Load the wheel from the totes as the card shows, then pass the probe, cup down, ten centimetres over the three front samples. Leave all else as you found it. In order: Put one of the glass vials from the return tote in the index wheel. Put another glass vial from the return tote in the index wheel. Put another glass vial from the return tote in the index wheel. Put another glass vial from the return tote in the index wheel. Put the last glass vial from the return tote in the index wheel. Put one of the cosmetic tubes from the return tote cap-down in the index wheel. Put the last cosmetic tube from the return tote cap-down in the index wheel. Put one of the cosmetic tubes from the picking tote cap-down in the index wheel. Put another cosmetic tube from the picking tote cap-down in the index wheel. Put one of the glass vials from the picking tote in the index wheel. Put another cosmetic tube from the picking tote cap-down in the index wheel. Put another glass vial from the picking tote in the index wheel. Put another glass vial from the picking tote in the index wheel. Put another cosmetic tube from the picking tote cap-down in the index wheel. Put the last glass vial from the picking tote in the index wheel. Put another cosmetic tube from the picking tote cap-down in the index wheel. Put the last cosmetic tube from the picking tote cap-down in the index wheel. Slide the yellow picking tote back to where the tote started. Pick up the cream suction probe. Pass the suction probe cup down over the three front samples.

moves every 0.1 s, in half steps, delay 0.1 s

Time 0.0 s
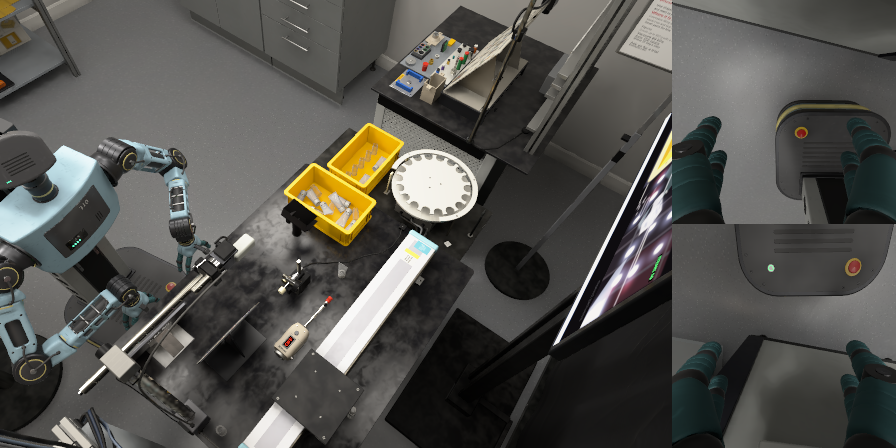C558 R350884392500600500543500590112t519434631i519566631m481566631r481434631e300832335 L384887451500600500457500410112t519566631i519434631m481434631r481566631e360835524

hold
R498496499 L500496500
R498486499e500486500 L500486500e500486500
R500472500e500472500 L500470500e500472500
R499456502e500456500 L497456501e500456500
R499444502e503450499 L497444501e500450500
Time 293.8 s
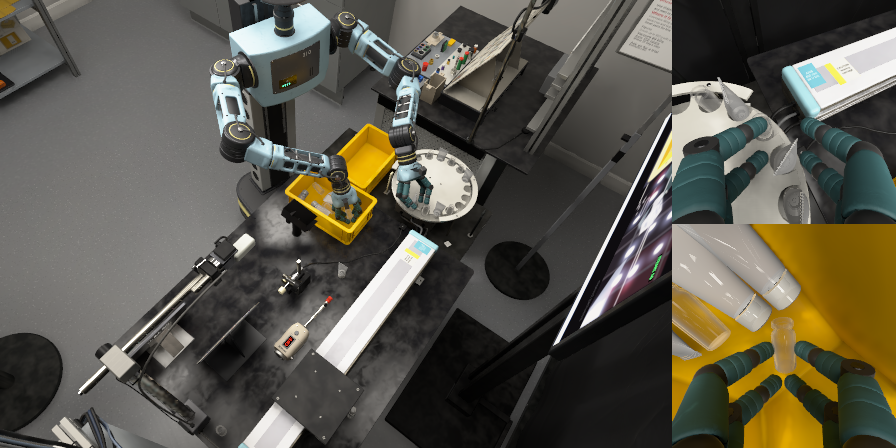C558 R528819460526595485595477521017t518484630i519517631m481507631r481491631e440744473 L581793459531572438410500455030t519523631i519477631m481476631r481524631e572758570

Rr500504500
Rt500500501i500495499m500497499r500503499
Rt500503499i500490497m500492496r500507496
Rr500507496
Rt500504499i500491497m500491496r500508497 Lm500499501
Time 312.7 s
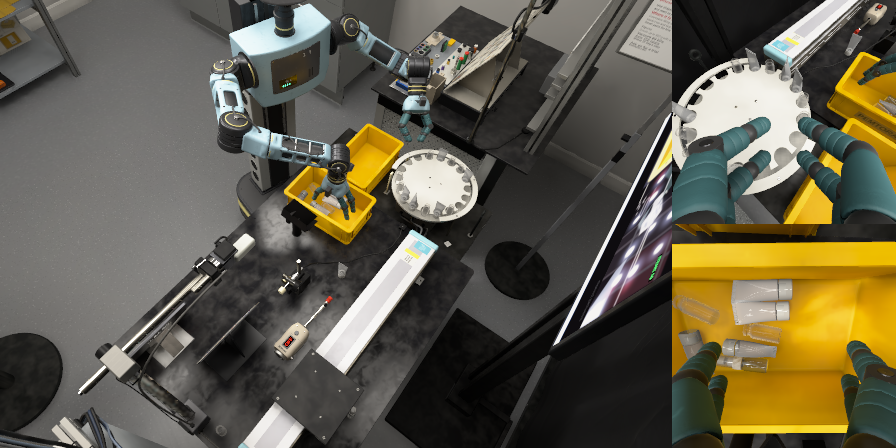C558 R513807463498600498582500443112t518434631i519566631m481566631r481434631e440735473 L578771508503571429400500496024t519520631i519480631m481479631r481521631e578779607

R498560504
R501542516
R504518531t500503500i500496500m500496500r500503500
R504484531t500512500i500487500m500488500r500512500
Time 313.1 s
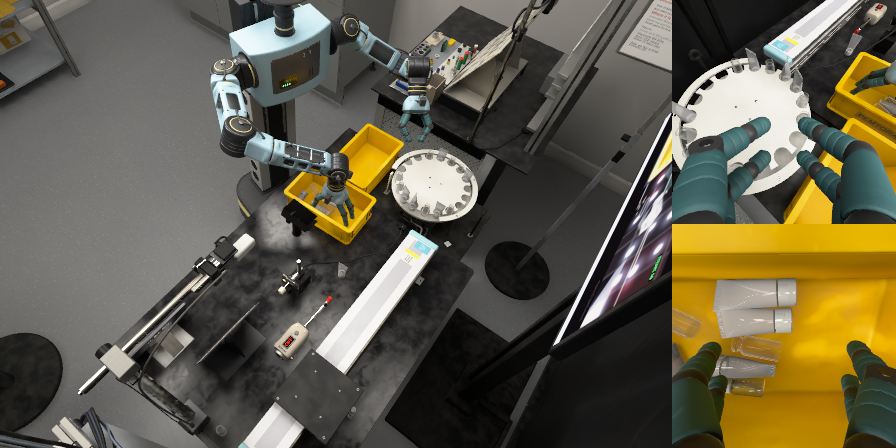C558 R514816464498600497582500443112t518434631i519566631m481566631r481434631e441739473 L578771508503571429400500496024t519520631i519480631m481479631r481521631e578779607

R503452521
R499424506501498498500t500511500i500488500m500489500r500498500
R496410503504496497500t500511500i500488500m500490500
R490420506506488496500t500511500i500488500m500489500
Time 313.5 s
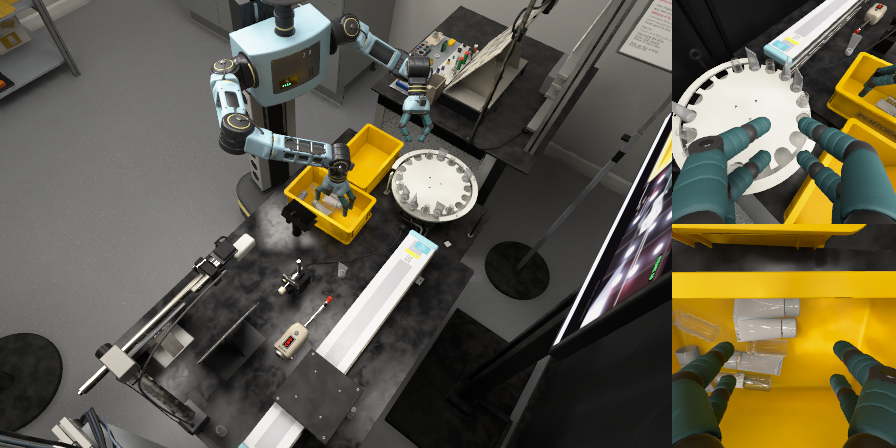C558 R514806468499600497583499444086t518449631i519551631m481552632r481438631e440735473 L579771508503571429400500496024t519520631i519480631m481479631r481521631e578779607

R485442512509480496500t500511500i500488500m500490500r500497500
R478466516511468492500t500511500i500488500m500490500e466490496
R476480517514462489500t500511500i500488500m500490500
R473488518515460488500t500511500i500488500m500489500
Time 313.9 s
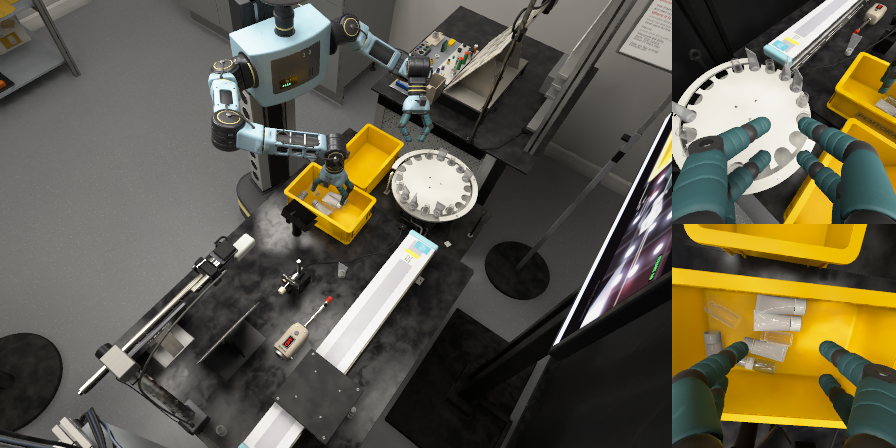C558 R512798470503600502589499455061t518461631i519539631m481542632r481435631e435733473 L579771508503571429400500496024t519520631i519480631m481479631r481521631e578779607

R473490518515462488500t500512500i500488500m500489500
R472492520513460487500t500511500i500489500m500488500
R471490521514458485500t500506500i500495500m500488500
R473490522514458485500t500504500i500495500m500494500
